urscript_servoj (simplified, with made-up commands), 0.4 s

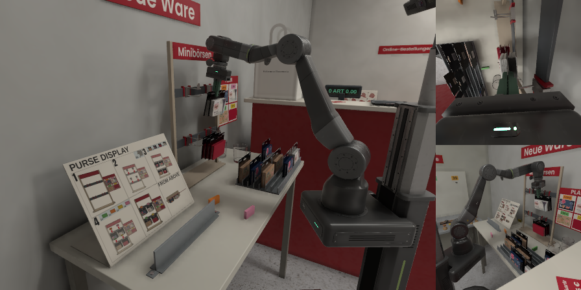R joints 38 39 37 2 95 -98, 523 -437 413, 15 -8 -99, 86 -49 17, 1. Torso joints 524. Base. Camera 534 813 524, -2 -96 -29, -100 2 1
servoj([0.6631, 0.6832, 0.6394, 0.0278, 1.6505, -1.7088])
rq_move(253)
set_torso([0.524])
set_base([0.000, 0.000, 0.0000])

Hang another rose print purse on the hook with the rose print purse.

servoj([0.6622, 0.6909, 0.6283, 0.0274, 1.6528, -1.7078])
rq_move(255)
set_base([0.000, 0.000, 0.0002])
